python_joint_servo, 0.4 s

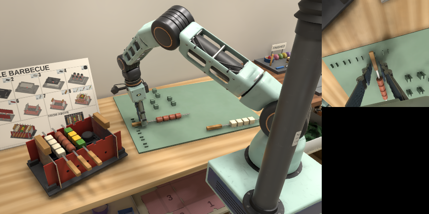R joints -35 59 -25 77 16 53 106, 586 158 881, -2 -17 -98, 100 -9 0, 28. Torso joints 420. Base. Camera -366 534 1575, 76 -37 -53, -43 -90 1
arm.servo_j([-0.618, 1.026, -0.442, 1.338, 0.275, 0.926, 1.844])
arm.gripper.move(0.028)
torso.move(0.420)
base.move(0.000, 0.000, 0.000)

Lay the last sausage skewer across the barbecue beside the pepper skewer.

arm.servo_j([-0.617, 1.034, -0.440, 1.336, 0.277, 0.919, 1.844])
arm.gripper.move(0.000)
